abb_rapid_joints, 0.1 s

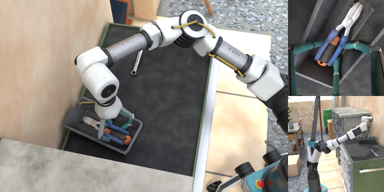R joints -34 136 57 65 -64 99 -27, 668 -334 35, 0 0 -100, -75 -66 0, 54, tips 0 -44 198, 23 14 197, -25 15 198. Torso joints 158. Base. Camera 720 169 1068, -16 -48 -86, -92 39 -5
MoveAbsJ [-33.9,135.6,56.5,65.1,-63.8,99.0,-27.1], vmax, fine, tool0;
g_MoveTo 54.0;
Set_thumb [0.0,-44.0,198.1];
Set_index [22.9,14.2,197.5];
Set_middle [-24.9,15.4,197.5];
Set_torso [158.1];
Set_base [0.0,0.0,0.0];

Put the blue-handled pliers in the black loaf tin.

MoveAbsJ [-33.9,135.6,56.5,65.2,-63.9,98.9,-27.1], vmax, fine, tool0;
g_MoveTo 40.0;
Set_thumb [0.0,-33.5,196.1];
Set_index [17.4,8.2,196.0];
Set_middle [-19.9,9.4,196.0];
